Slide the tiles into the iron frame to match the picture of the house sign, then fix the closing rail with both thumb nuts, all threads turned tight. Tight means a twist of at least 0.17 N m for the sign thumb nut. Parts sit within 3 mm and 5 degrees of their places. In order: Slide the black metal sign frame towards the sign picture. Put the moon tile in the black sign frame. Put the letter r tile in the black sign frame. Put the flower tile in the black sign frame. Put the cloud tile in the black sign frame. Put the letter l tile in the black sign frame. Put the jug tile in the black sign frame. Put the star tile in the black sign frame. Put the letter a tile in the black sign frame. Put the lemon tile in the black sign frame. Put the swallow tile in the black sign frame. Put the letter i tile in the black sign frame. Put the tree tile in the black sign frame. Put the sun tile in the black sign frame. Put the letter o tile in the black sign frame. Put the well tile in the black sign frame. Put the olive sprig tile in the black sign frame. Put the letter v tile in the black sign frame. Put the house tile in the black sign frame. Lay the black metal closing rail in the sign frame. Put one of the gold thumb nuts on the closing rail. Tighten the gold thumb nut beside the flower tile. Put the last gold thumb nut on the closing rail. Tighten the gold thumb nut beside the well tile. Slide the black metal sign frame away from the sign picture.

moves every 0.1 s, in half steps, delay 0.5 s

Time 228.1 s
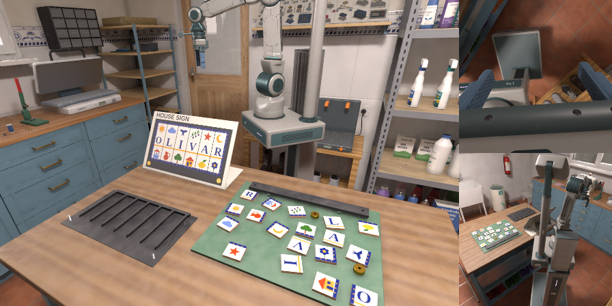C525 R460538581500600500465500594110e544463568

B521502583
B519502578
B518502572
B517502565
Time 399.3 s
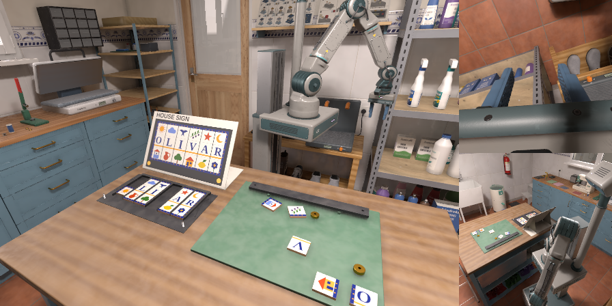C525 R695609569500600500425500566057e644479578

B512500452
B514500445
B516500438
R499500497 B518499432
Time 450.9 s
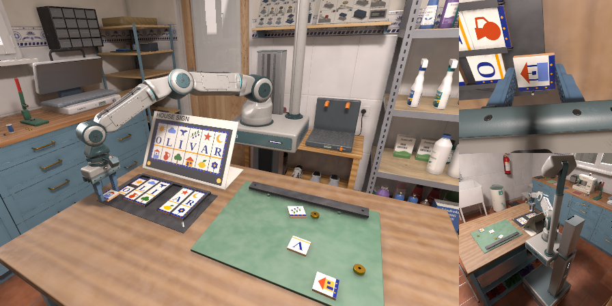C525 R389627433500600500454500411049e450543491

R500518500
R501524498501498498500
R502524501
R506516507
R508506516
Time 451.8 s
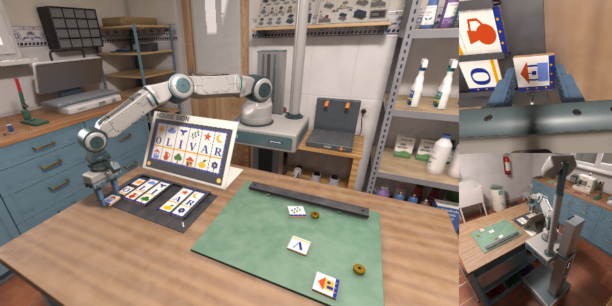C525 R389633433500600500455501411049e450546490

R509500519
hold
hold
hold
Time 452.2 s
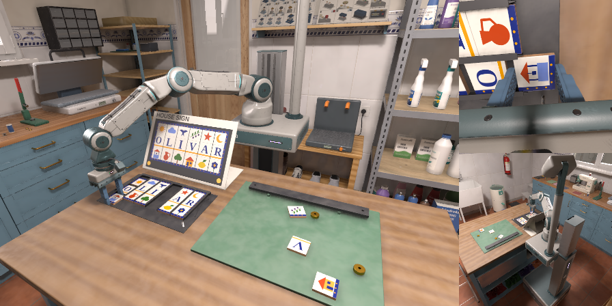C525 R392633439500600500455500411049e449538495

R500500500500500500510
R500500500500500500508
hold
hold
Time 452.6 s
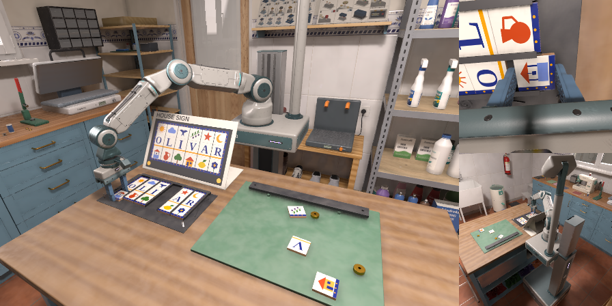C525 R394633441500600500455500411049e448535497

hold
hold
hold
hold
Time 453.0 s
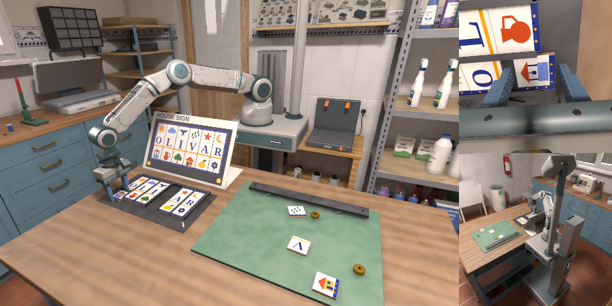C525 R393633441500600500455500411057e448535497

R500498500504500500500
R500496500511500494500
R500494500517500490500
R501494503519500491500
R505494509514500493500
R509496515508500497500
R509498519
R510498517
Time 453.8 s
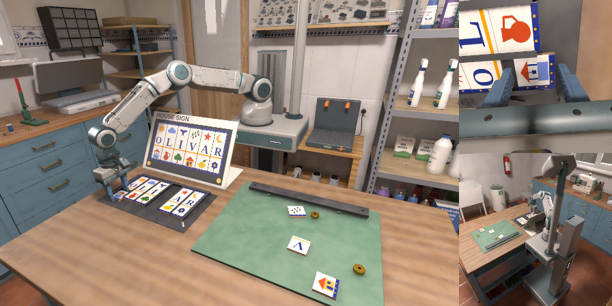C525 R393632441503600505455506411057e449539494

R507500514
hold
R501500503
hold
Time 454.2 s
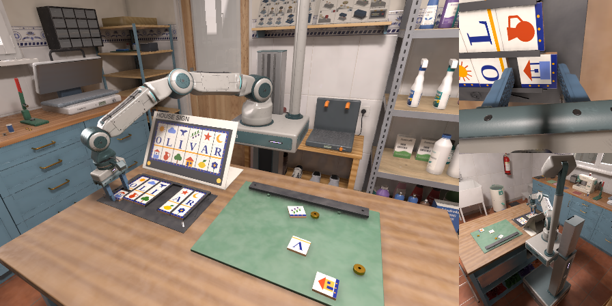C525 R395631444507599514455515412057e450540492

hold
hold
R497484497497500501500
R497468492495500502500
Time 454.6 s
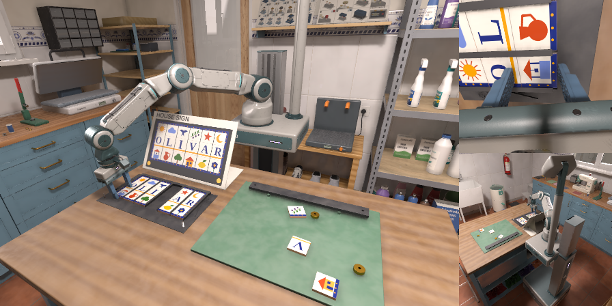C525 R396631446507599513455515412057e449538494

R502446490488504508500
R515440489481510509500
R540446486483522510500
R569466481489534506500
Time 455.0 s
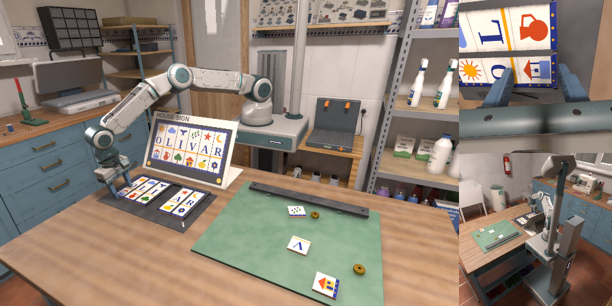C525 R396630445507599513455515412057e450537494

R598486472495548502500e544426494
R620494468497560501500e554430479
R633498467500568500500e564434466
R638498466501570498500
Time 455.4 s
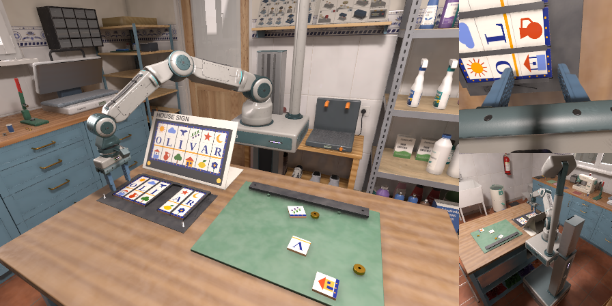C525 R399620443501600502448503415057e452522499

R638500466501570498500
R635500467501570498500
R636498466501570498500
R638500466501568498500
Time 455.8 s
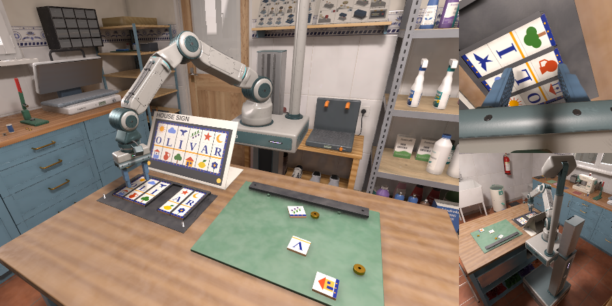C525 R425618437500600500416499446057e463508496

R638500466501568498500
R638500466500570500500
R636498466500570500500
R636500466501570498500
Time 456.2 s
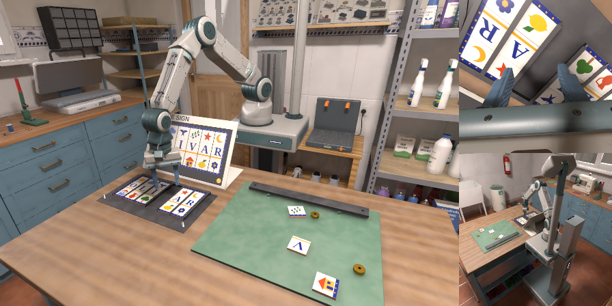C525 R452618430500600500400500491057e479498487

R636500466501568498500
R637500468501568498500
R638500466500570500500
R635500467500570500500
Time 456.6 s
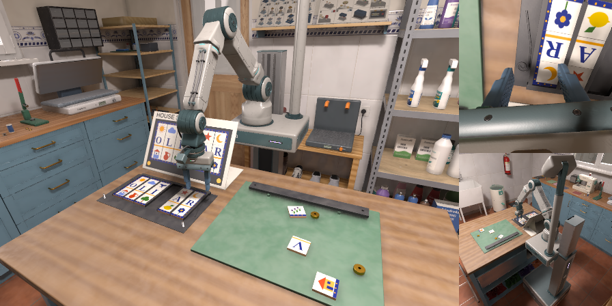C525 R476618425500600500406500533057e498493479

R636500466500570500500
R635500467500568500500
R635500467500568500500
R627500471501564498500
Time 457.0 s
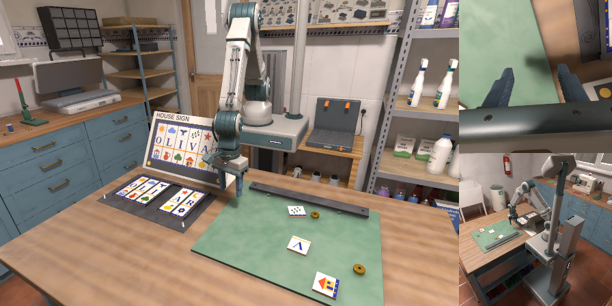C525 R504618419500600500432500573057e518492473

R604506474501554498500
R577516482500540500500
R544526488500524500500
R522530494498512499500
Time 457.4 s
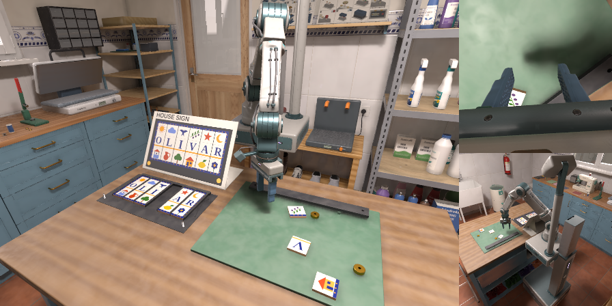C525 R534618411500600500479500598057e539494470

R505526498
R500516500
hold
hold
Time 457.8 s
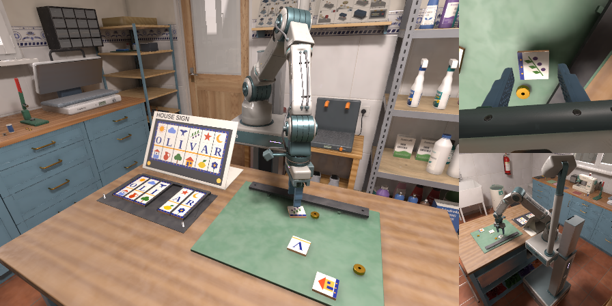C525 R548621408500600500503500600057e552498469

R499500502
hold
hold
R500508500
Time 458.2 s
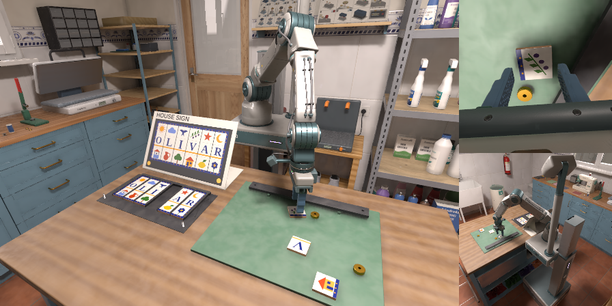C525 R548624408500600500504500600057e552501467

R500516500
R500524500
R498524499
R498524499
R500520500
hold
